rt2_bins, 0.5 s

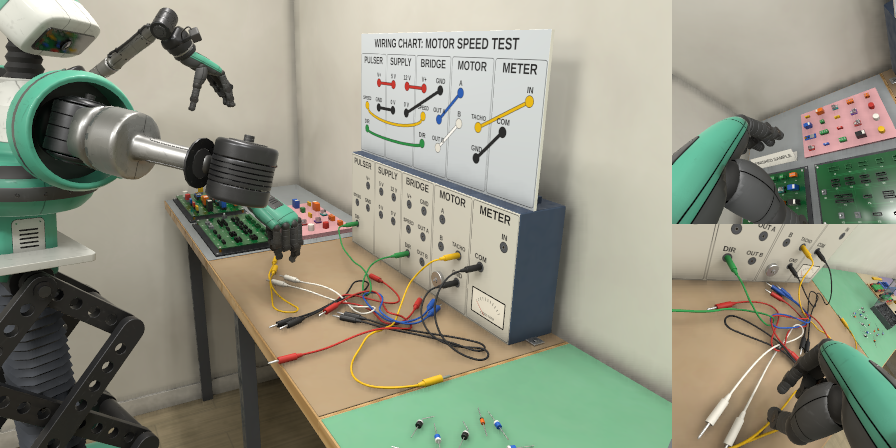R 390 -306 83, 5 1 -100, 25 -97 1, 7, tips 15 31 124, 15 63 125, 7 44 74, -10 40 66, -21 39 59. L 512 113 353, 0 0 -100, -100 0 0, 96, tips 15 12 123, 21 -106 124, 4 -106 125, -13 -107 122, -28 -104 102. Base. Camera -320 -1164 510, 67 67 -31, 70 -71 -1

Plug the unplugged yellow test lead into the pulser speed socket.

0 166 206 122 130 121 197 236 128 128 128 128 128 128 128 128 128 128 128 128 128 128 128 128 128 128 128 128 128 0 128 128 128 128 128 128 128 128 128 128 128 128 128 128 128 128 128 128
